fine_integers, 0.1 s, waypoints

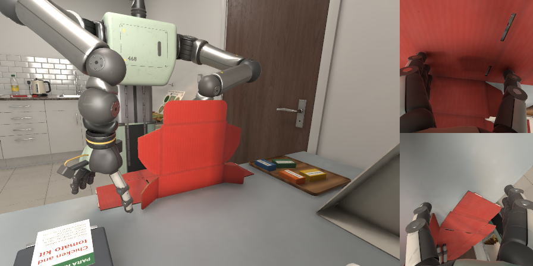R 539 -239 869, -23 1 -97, -78 -59 18, 126, tips 0 -75 144, 23 74 147, 0 74 147, -23 74 147. L 503 80 839, 26 -5 -96, 2 100 -5, 126, tips 0 79 143, 23 -76 146, 0 -74 146, -23 -74 147. Base. Camera 1074 -290 1146, -83 51 -22, 51 86 3
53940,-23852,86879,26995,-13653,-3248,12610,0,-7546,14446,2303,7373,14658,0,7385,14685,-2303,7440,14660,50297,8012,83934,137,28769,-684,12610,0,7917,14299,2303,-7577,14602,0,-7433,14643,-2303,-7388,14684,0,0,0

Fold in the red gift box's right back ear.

56062,-21988,86381,28620,-8320,-4027,12610,0,-7532,14454,2303,7410,14644,0,7376,14692,-2303,7431,14666,50201,8145,82438,156,28734,-718,12106,0,6917,14699,2303,-7326,14694,0,-7428,14648,-2303,-7382,14690,1,40,-1
